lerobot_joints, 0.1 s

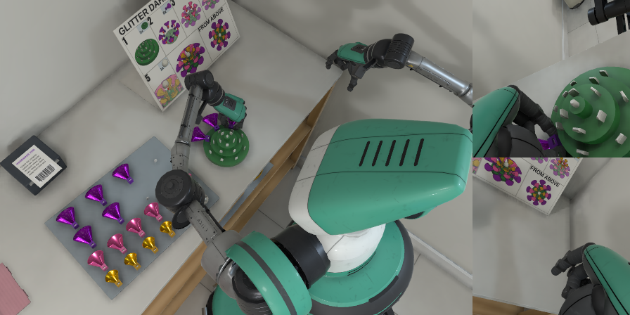R joints 105 103 -66 138 -92 80 -143, 387 -331 1032, -1 -1 -100, 100 -1 -1, 52, tips 15 1 125, 15 92 126, 6 43 74, -10 40 66, -22 39 59. L joints 83 6 -72 56 103 -91 -93, 513 -61 831, 5 -5 -100, 76 65 0, 3, tips 15 -33 124, 16 -58 125, 7 -45 63, -10 -42 56, -22 -42 51. Torso joints 190. Camera 27 384 1938, 31 -32 -89, -59 -80 8
{"right_j1.pos": 104.7, "right_j2.pos": 102.7, "right_j3.pos": -65.9, "right_j4.pos": 137.5, "right_j5.pos": -91.7, "right_j6.pos": 79.9, "right_j7.pos": -143.4, "right_grip.pos": 54, "right_thumb_x.pos": 14.6, "right_thumb_y.pos": 1.2, "right_thumb_z.pos": 124.8, "right_index_x.pos": 15.0, "right_index_y.pos": 92.2, "right_index_z.pos": 125.9, "right_middle_x.pos": 6.2, "right_middle_y.pos": 43.5, "right_middle_z.pos": 74.5, "right_ring_x.pos": -9.8, "right_ring_y.pos": 40.2, "right_ring_z.pos": 65.9, "right_little_x.pos": -21.5, "right_little_y.pos": 39.3, "right_little_z.pos": 59.5, "left_j1.pos": 83.1, "left_j2.pos": 6.3, "left_j3.pos": -71.6, "left_j4.pos": 56.3, "left_j5.pos": 103.1, "left_j6.pos": -91.0, "left_j7.pos": -93.2, "left_grip.pos": 3, "left_thumb_x.pos": 14.9, "left_thumb_y.pos": -33.2, "left_thumb_z.pos": 124.4, "left_index_x.pos": 16.0, "left_index_y.pos": -58.0, "left_index_z.pos": 125.3, "left_middle_x.pos": 6.7, "left_middle_y.pos": -44.5, "left_middle_z.pos": 63.3, "left_ring_x.pos": -9.7, "left_ring_y.pos": -41.9, "left_ring_z.pos": 56.0, "left_little_x.pos": -22.0, "left_little_y.pos": -41.6, "left_little_z.pos": 50.7, "t1.pos": 189.9}

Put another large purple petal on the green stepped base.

{"right_j1.pos": 104.7, "right_j2.pos": 102.7, "right_j3.pos": -65.9, "right_j4.pos": 137.5, "right_j5.pos": -91.7, "right_j6.pos": 79.9, "right_j7.pos": -143.4, "right_grip.pos": 54, "right_thumb_x.pos": 15.3, "right_thumb_y.pos": 1.0, "right_thumb_z.pos": 124.1, "right_index_x.pos": 14.9, "right_index_y.pos": 92.3, "right_index_z.pos": 125.9, "right_middle_x.pos": 6.3, "right_middle_y.pos": 43.5, "right_middle_z.pos": 74.6, "right_ring_x.pos": -9.9, "right_ring_y.pos": 40.3, "right_ring_z.pos": 66.4, "right_little_x.pos": -21.2, "right_little_y.pos": 39.1, "right_little_z.pos": 59.9, "left_j1.pos": 83.0, "left_j2.pos": 6.2, "left_j3.pos": -71.6, "left_j4.pos": 56.1, "left_j5.pos": 103.0, "left_j6.pos": -90.9, "left_j7.pos": -93.3, "left_grip.pos": 5, "left_thumb_x.pos": 15.0, "left_thumb_y.pos": -32.9, "left_thumb_z.pos": 124.3, "left_index_x.pos": 16.0, "left_index_y.pos": -60.0, "left_index_z.pos": 125.3, "left_middle_x.pos": 6.7, "left_middle_y.pos": -44.6, "left_middle_z.pos": 63.3, "left_ring_x.pos": -9.8, "left_ring_y.pos": -42.1, "left_ring_z.pos": 55.9, "left_little_x.pos": -21.6, "left_little_y.pos": -41.6, "left_little_z.pos": 50.6, "t1.pos": 189.8}
